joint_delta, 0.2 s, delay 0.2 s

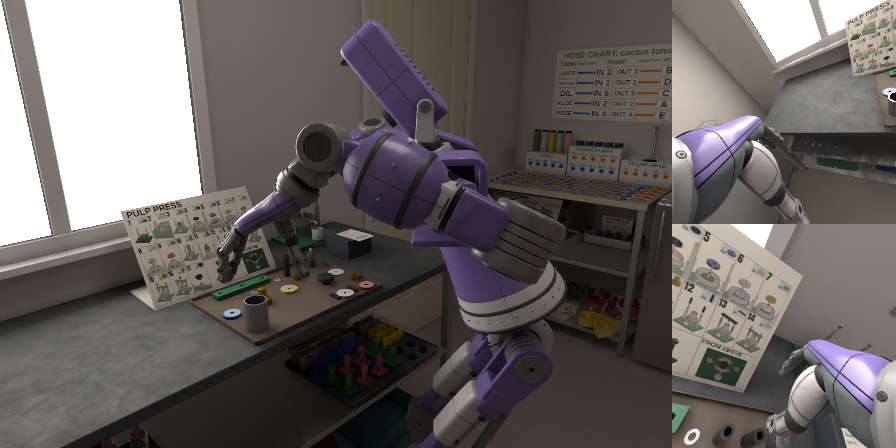R joints 135 56 -121 111 -121 84 -68, 523 -313 150, 0 0 -100, 61 -80 0, 58, tips 15 10 124, 24 83 125, 7 83 125, -10 40 66. L joints 114 114 -60 123 96 -78 17, 329 452 321, 0 0 -100, -100 -9 0, 96, tips 15 12 123, 21 -106 124, 4 -106 125, -13 -107 122. Torso joints 434. Base. Camera 80 1129 611, 19 -94 -29, -98 -18 -3

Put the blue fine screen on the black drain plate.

R447345524459518505575501t500500500i500500500m500500500r500500500 L500500499500500501499500 B500500500
